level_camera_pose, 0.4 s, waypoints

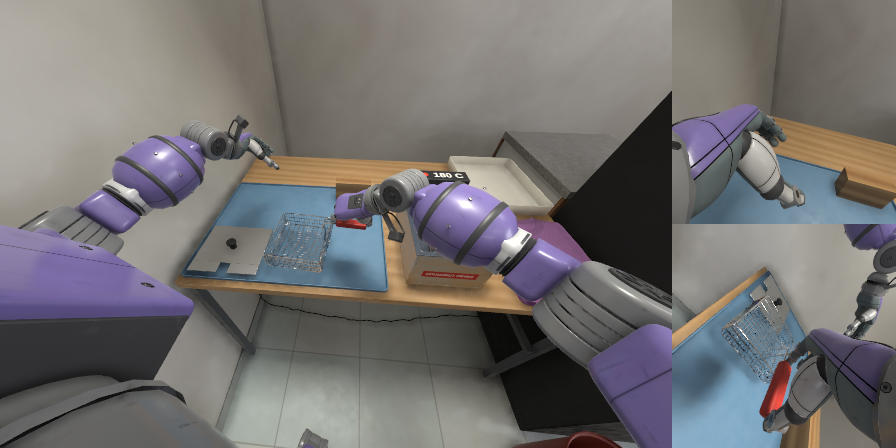R 42 429 435, 11 87 47, -98 2 19, 53, tips 14 1 125, 15 93 126, 6 45 63, -10 43 56. L -197 343 628, 60 74 31, 40 6 -91, 73, tips 15 -3 125, 21 -90 126, 4 -91 126, -13 -91 121. Base. Head 26 45. Camera 613, 0 71 71, 100 0 0
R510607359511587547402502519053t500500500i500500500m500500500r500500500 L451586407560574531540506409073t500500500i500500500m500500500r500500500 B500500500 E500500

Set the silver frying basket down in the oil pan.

R533581346532588536423502563038t504546493i504455494 Lr500499500
